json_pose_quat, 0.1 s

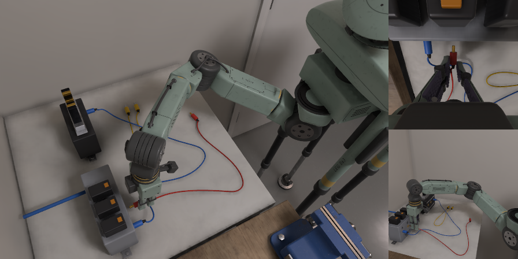R 769 70 75, 9 2 -100, 12 -99 0, 13. Base. Camera 804 406 877, -25 -52 -81, -93 35 7
{"arm": {"position": [0.769, 0.070, 0.075], "rotation": [0.005, -0.997, -0.062, -0.046], "gripper": 0.013}, "base": [0.000, 0.000, 0.000]}

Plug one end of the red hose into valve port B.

{"arm": {"position": [0.770, 0.071, 0.075], "rotation": [0.002, -0.996, -0.062, -0.059], "gripper": 0.000}}
